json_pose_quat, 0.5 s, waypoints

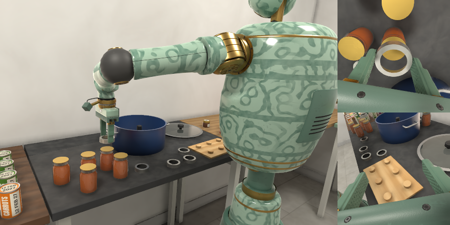R 325 -264 190, 34 89 -29, 93 -36 0, 90. L 392 464 140, 0 0 -100, 100 2 0, 58. Base. Camera -463 811 479, 78 -58 -25, -59 -81 6
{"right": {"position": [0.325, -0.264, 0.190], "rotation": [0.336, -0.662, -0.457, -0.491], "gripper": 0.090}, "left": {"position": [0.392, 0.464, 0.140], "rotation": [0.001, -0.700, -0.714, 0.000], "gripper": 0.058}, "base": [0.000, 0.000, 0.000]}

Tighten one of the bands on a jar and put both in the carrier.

{"left": {"position": [0.391, 0.463, 0.132], "rotation": [-0.001, -0.696, -0.718, -0.002], "gripper": 0.048}}
